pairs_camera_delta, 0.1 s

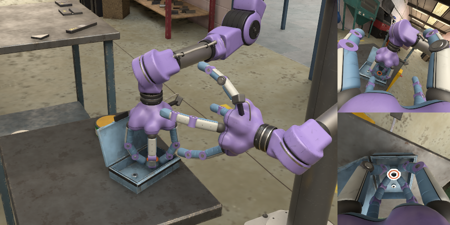R -47 130 1178, -1 89 45, 4 45 -89, 35, tips 0 -28 178, 28 0 178, 0 27 178, -26 0 178. L 60 -4 1018, -78 -31 54, 21 -95 -23, 195, tips 0 110 179, 110 0 179, 0 -110 178, -110 0 179. Camera 683, 1 -89 -45

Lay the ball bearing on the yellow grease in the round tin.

R: position x=+2 y=-19 z=-12 rotation rx=+0.0 ry=+0.0 rz=-0.1 grip=-15 thumb thumb_x=+0 thumb_y=+8 thumb_z=-4 index index_x=-13 index_y=-1 index_z=-6 middle middle_x=+0 middle_y=-12 middle_z=-6 ring ring_x=+12 ring_y=+0 ring_z=-6 | L: position x=+0 y=+0 z=+0 thumb thumb_x=+0 thumb_y=+0 thumb_z=+0 middle middle_x=+0 middle_y=+0 middle_z=+0
